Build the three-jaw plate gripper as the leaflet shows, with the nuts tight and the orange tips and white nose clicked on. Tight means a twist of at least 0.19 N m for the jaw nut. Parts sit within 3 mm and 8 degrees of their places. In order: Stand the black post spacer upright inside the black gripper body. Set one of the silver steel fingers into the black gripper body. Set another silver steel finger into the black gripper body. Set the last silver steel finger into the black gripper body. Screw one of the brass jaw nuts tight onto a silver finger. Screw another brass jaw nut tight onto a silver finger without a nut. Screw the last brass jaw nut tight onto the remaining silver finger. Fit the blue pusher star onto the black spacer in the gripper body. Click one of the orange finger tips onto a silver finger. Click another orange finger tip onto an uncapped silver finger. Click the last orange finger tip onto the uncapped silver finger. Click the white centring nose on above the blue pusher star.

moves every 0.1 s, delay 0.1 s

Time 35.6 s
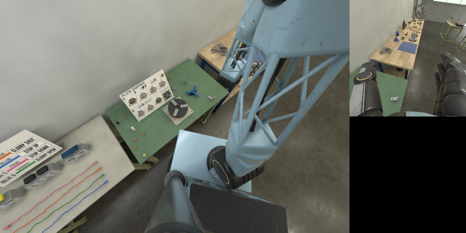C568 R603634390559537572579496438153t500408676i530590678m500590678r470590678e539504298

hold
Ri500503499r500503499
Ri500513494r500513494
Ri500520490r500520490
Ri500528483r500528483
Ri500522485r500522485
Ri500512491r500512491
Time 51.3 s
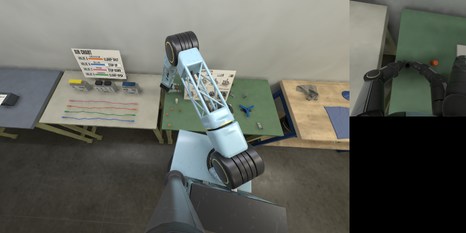C568 R488755432503586550600496499019t500478676i530620661m500520678r470620661e508588361

Rt500502499i500504496m500496498r500504496
R500500500t500506497i500502499m500490495r500502499
Rt500510496i500498502m500483493r500498502
Rt500511495i500494505m500483493r500494505
Rt500511496i500492506r500492506
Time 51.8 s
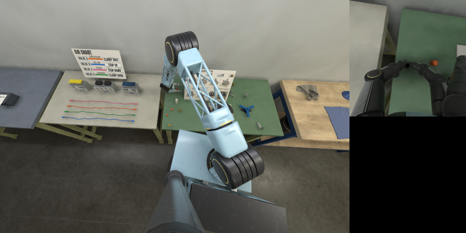C568 R487755432503586550600496499015t500480676i530620661m500518677r470620661e507588361

Ri500491506r500491506
Ri500494504r500494504
Ri500492505r500492505
Ri500492505r500492505
R500498500
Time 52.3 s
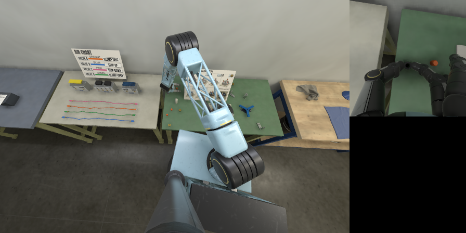C568 R487755432503586550600496499015t500480675i530607670m500518677r470607670e507588361

R500489500i500495503r500495503
R500477500
R500463500
R500453499
R500446500
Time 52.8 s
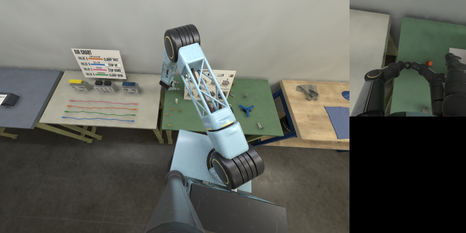C568 R487744432503586551600497499015t500480675i530601674m500518677r470601674e507581359

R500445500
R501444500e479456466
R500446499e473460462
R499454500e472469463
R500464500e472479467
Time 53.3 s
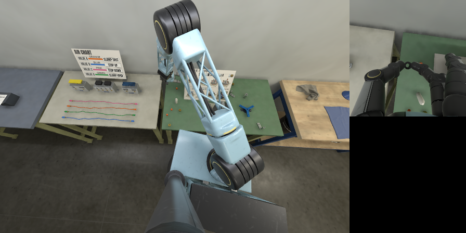C568 R487717432503586551600497499015t500480675i530601674m500518677r470601674e502558345

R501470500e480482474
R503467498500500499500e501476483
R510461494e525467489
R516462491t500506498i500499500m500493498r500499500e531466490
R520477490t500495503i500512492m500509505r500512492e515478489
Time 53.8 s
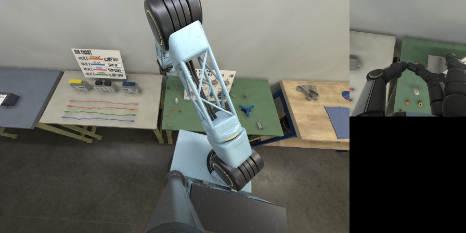C568 R489700431503586551600497499000t500487673i530601674m500506673r470601674e500544334

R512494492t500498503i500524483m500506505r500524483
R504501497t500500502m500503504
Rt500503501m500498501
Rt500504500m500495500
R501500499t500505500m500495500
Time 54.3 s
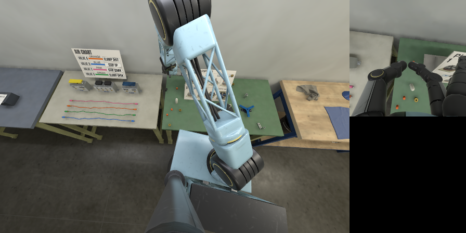C568 R494694428503586551600496499001t500486676i530624658m500510678r470624658e502538330

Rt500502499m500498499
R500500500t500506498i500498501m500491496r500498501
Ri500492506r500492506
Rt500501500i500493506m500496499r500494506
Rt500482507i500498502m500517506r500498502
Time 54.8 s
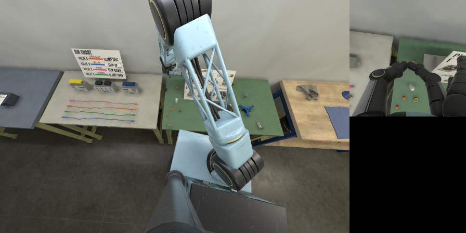C568 R494694428503586551600496499000t500489676i530619661m500508678r470619661e502538330

Rt500451509i500504497m500537508r500504497
Rt500432503i500506495m500564504r500506495
Rt500443498i500506495m500566496
Rt500462494r500503497
Rt500478493m500524493
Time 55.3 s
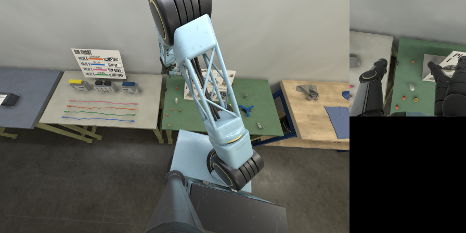C568 R494694428503586551600496499127t500426683i530624658m500576683r470623658e503538331

Rt500485494r500501499
Rt500489495
R499502500500502501500t500498497m500498499
R496507501500505503500t500505499m500494500
R493513501499507504500t500509500m500491500
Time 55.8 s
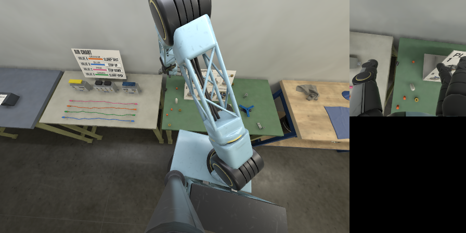C568 R493695428504586550600497497153t500410676i530625657m500588678r470625657e502539331

R492517502497508505500t500510500m500490500
R493519503495508506500t500510500m500490500
R494521503494508506500t500508499m500490499
R493521502494508506500t500507499m500489499
R491521501493507505500t500506500m500489500
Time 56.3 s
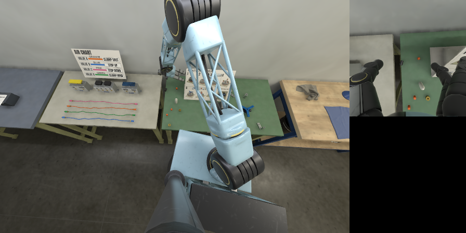C568 R489705429503590544598506483125t500424676i530625657m500572678r470625657e510544340

R493521501491506504500t500507500m500489500
R496521503490506504500t500507500m500489500
R496522503490505505500t500508500m500489500
R494522502490505504500t500509500m500489500
R494521502490504504500t500509500m500489498
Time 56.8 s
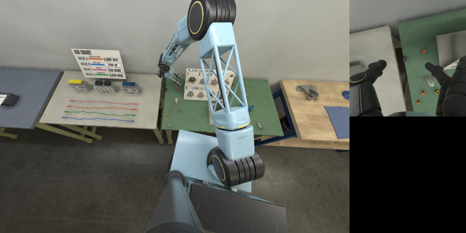C568 R486716430500596529595509471099t500433676i530625657m500555678r470625657e528556355

R496521502490504503500t500509500m500488493
R497522502490504503500t500509500m500488488
R496522502490504503500t500509500m500489485
R496522502489504503500t500509500m500490489e514535515
R496521502489504502500t500509497m500492494e510535513
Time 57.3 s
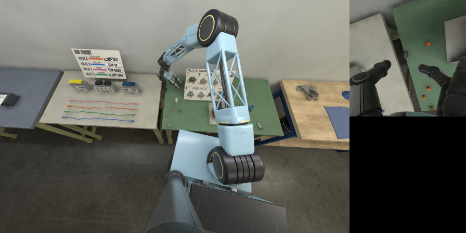C568 R483727431498599512592507462067t500445676i530625657m500535664r470625657e541573366

R496521501489504502500t500510491m500497498
R497522501490504501500t500511487m500497500
R498522502490504501500t500511485m500498500
R496521502490504501500t500510489
R496523502489504501500t500507496
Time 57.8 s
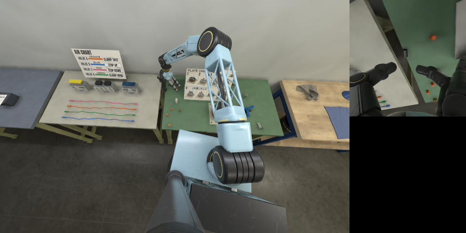C568 R481738431496600493589501454044t500462662i530625657m500529660r470625657e544593372

R496525502489504501500t500498504i500498501m500495498r500498502
R498527502491503501500t500495504i500499500m500500499r500501500e499549505
R498526501493502501500t500499498i500501499m500501500e501546503
R500523500495502500500t500504496m500502501
R500516499r500499500
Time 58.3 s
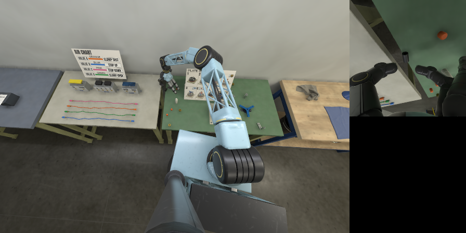C568 R480751432494597476586494450041t500464660i530625657m500528660r470625657e544616374

R499509500t500503499
hold
Rt500503500r500505496
R501500500t500502500r500505496
hold
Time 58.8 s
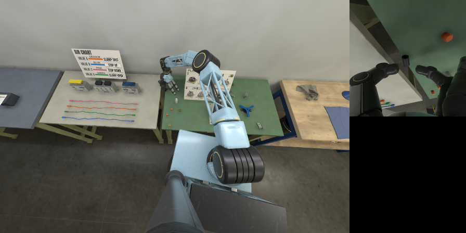C568 R480755432494597476586493449037t500468658i530625656m500528660r470621660e543622374

hold
hold
R500500501501498500500
R500501501502496501500
R500503502502494501500
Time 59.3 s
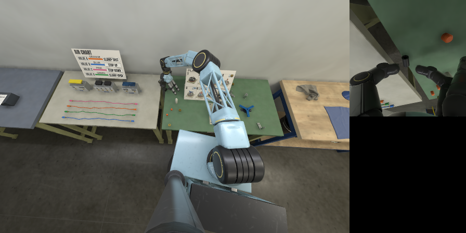C568 R480755432494597476587493451037t500469658i530625656m500528660r470625657e543622374

R501503503502493501500
R500503502502494500500
R500502502502496500500
R500503500
R501504500501499500500
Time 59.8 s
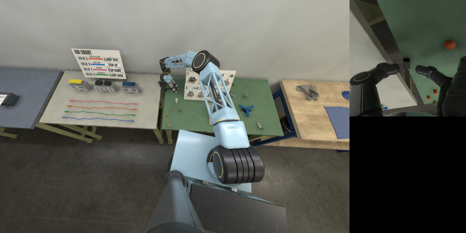C568 R480756433495598479591496459037t500469658i530625656m500528660r470625657e542623374

R500505500
R500506500
R500506499
R501506499
R500506500
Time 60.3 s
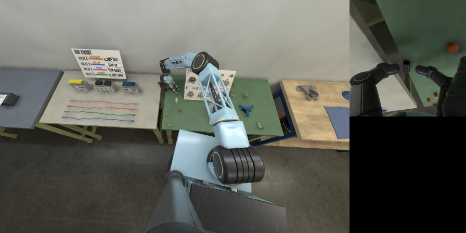C568 R480759433495598479592496460037t500469658i530625656m500528660r470625657e542625374

R500506500
R500505500
R501503500
R501503500
R500503500
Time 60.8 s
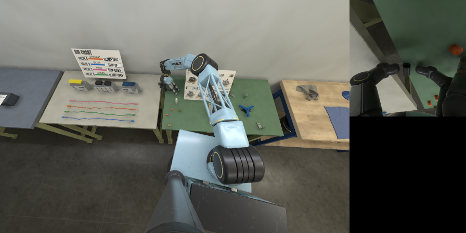C568 R480762433495598479592496460037t500469658i530625656m500528660r470625657e541627374

R500503500
R500503500
R500504499
R500500500
hold
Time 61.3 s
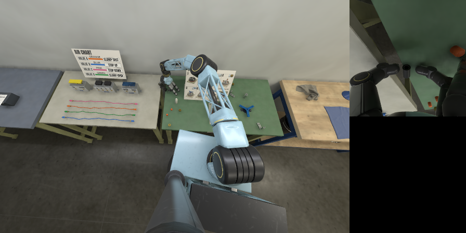C568 R480763433496598480591496460036t500469658i530625656m500528659r470625657e541629374

hold
hold
R500500499
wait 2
R500500499
R500500498
R500500498t500504500m500497500
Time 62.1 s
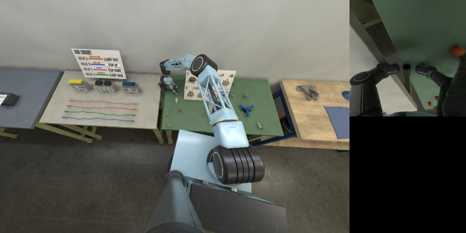C568 R480763433496598480592496460036t500469658i530625656m500528660r470625657e541628373

Rt500505500m500495500
hold
Rt500504500m500495501
Rm500496501
Rt500503499m500495500
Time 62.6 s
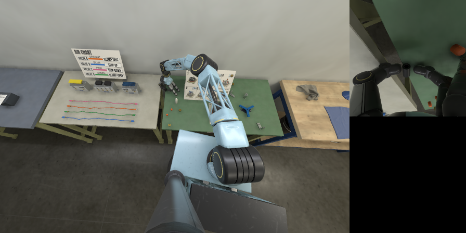C568 R480763433496598480591496460026t500474658i530625656m500523660r470625657e541628374

Rt500503500m500495500
Rt500504500m500495500
Rt500504500m500495500
Rt500501499m500499500
Rt500502498i500498502m500496498r500499501
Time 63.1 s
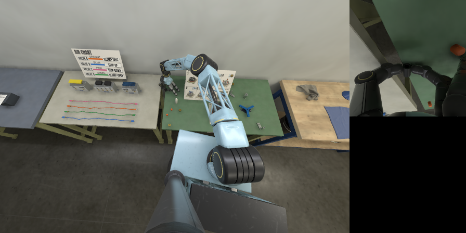C568 R480763433495598480591496460017t500477659i530625656m500517660r470625657e541628374

Rt500504497i500493506m500492496r500495504
Rt500506496m500489494r500492507
Rt500506497i500493506r500493506
Rt500506498i500492506m500490496r500492506
Rm500490496r500492506
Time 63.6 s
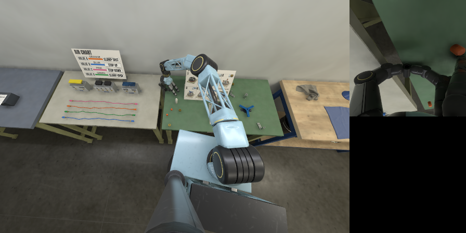C568 R480763433496598479591496460014t500478657i530620661m500515659r470618663e541628374

R500500499500500501500i500492506r500492505
Rt500507497i500492506m500490495r500492505
Rr500493504
R499501500r500492505
hold
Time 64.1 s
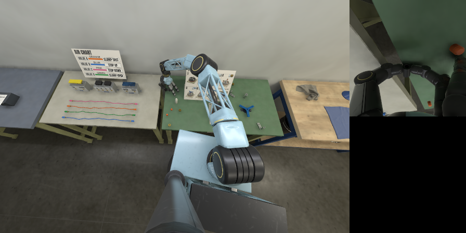C568 R480762433496598479591495460014t500478658i530618663m500515659r470605671e541628374

Ri500492506r500494503
R500494500r500498501
R500483500
R500468496501499501500i500492505r500498501
R502456489503497499500t500506498i500493505m500491496
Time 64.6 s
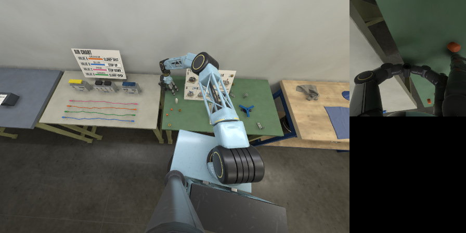C568 R480758432496598480592496460014t500478658i530611668m500515659r470600674e542625374

R505453479505495497500t500504499i500493504m500495498
R507459470507493495500t500503499m500496498r500498500e520444497
R511465465508492494500t500504498i500499500m500494497e524450495
R516470464510492495500t500505498i500498501m500492496r500498501e525453493
R521473464511491495500t500506497i500496502m500491495r500498501e526455491
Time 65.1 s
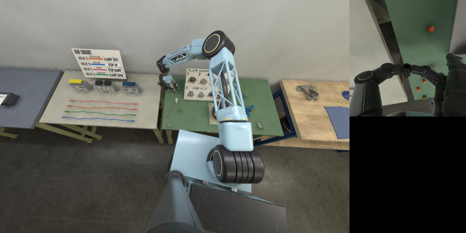C568 R483738419504600492595494469015t500478658i530603672m500516660r470596675e551598373

R526477464512491496500t500505498m500492496e527458489
R530478466514491497500t500504498m500493496e518451485
R535482468514492498500i500497501
R535484471513493499500t500503499m500495498
R536487474512494499500r500501499
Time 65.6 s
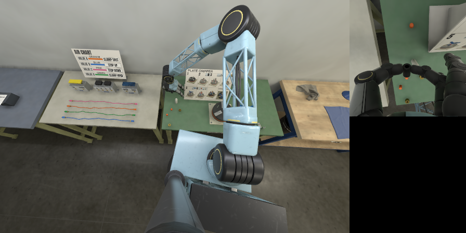C568 R498727402509598517598494483015t500478658i530598675m500516660r470595676e561572366

R536490478512494499500r500502499
R536492480512495500500e518482490
R535493481512495500500e528491493
R537493482512495500500m500494497r500501499e536498495
R539494482512495501500t500504498i500499500m500493496r500500501
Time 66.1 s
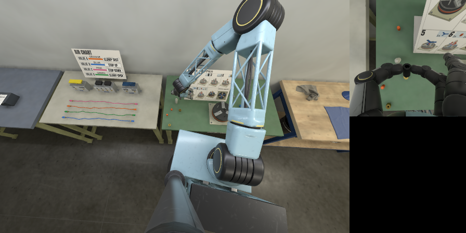C568 R517722391506592539600497492015t500478658i530597675m500516660r470596675e568559359

R542495482513495502500t500505498m500492496r500499500
R546496482515495502500i500499501m500491495r500498501
R550497482516495502500t500506497i500499501m500489494
R552498482517495502500t500507497
R553499483517496502500m500488495
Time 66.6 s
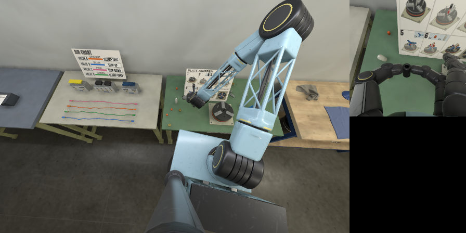C568 R539719382499580560600500501014t500478658i530596676m500515659r470595676e594563356

R553500483516496502500i500499500
R553500484516496502500
R554501485516496502500
R554502486516496503500
R555503487516496503500
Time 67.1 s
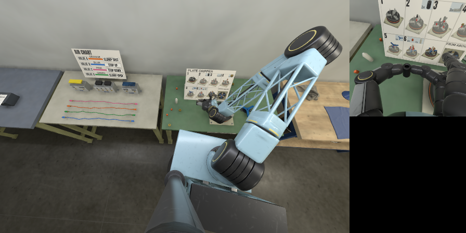C568 R565718373491561579600503509014t500478658i530594676m500515660r470595676e626577345

R556504487517496502500
R558505487517496502500
R559505487516496503500
R557506488515496503500e538522457
R552507489515497502500e530522466
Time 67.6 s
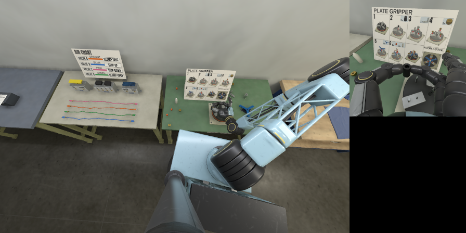C568 R593719367482537591598505517014t500478658i530594676m500515660r470595676e653590323

R543508491512497501500e522522473
R534509494510498501500
R521510496506499501500t500506498m500491495r500499500
R509512498t500504499i500499500m500494497
R502508500t500503499i500501500
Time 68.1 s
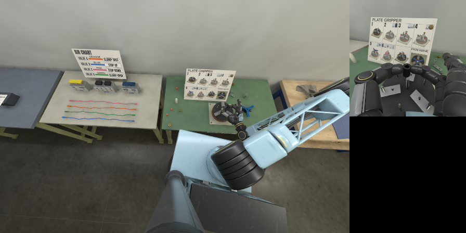C568 R610723363477521595597504522014t500478658i530594676m500515660r470594676e664600310

R500504501i500502499m500494497r500502499
Rr500503499
Ri500502499
hold
hold
hold
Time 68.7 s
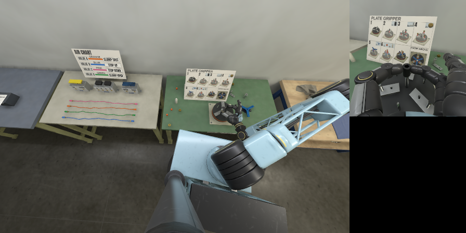C568 R610724363478521595598503522015t500478658i530597675m500515660r470597675e664602309

R500500499499500499500
R500500500498500497500
R500502500498500497500
R500504500499500498500
R500506500
R500505500
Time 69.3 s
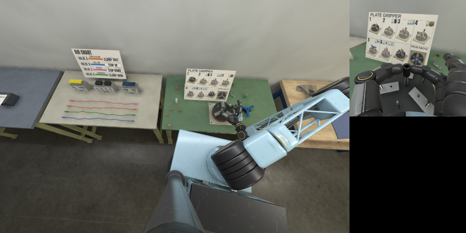C568 R611725363479523595598501522015t500478658i530597675m500515660r470597675e664601310

R500504500
R500503500
R500503500
R500504500
R500505500
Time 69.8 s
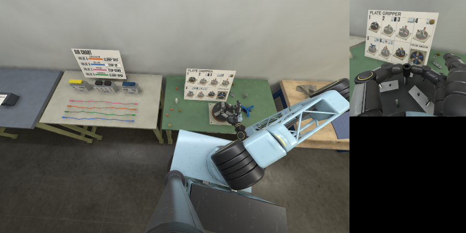C568 R611727363479523595598501522015t500478658i530597675m500515660r470597675e664604311

R500506500
R500506500
R500506500
R500505500
R500506499
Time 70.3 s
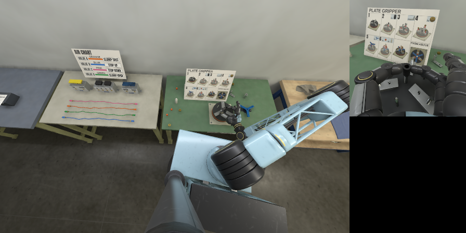C568 R611730363479523595598501522015t500478659i530597675m500515660r470597675e664607311

R500506499
R500505499t500504498
R500497500t500506497i500499500m500492496r500499500
Ri500498501r500499501
R500497499r500498501
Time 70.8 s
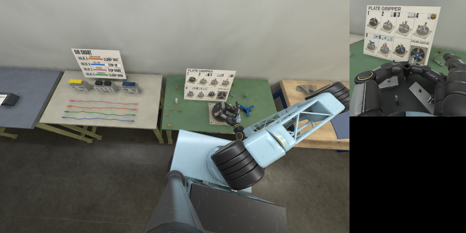C568 R610732363479523595598501522015t500477659i530597675m500515660r470597675e664608311

hold
hold
hold
R500501499493502498500t500505498i500499500
R500502500487505497500t500505497m500491495
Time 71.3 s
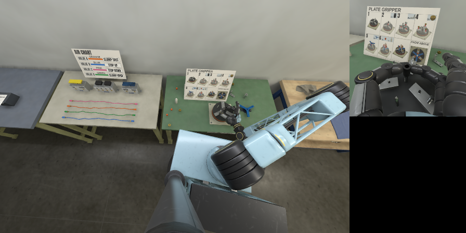C568 R611731363479523595598501522015t500478658i530595676m500516660r470595676e664608311

R500501500483506497500t500506497m500490495
R500502499483506497500t500507497m500489494
R500501499483506497500t500508496m500488493
R500502499483506497500
R500501500483505498500
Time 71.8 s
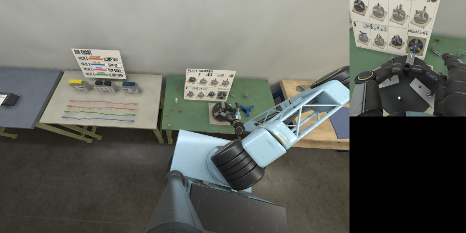C568 R611733363489548587599501512014t500478658i530594676m500515660r470595676e657592318

R500501500483505498500
R500502499482506499500
R500502499482506499500
R500502500483506499500
R500501500483506499500e462468520
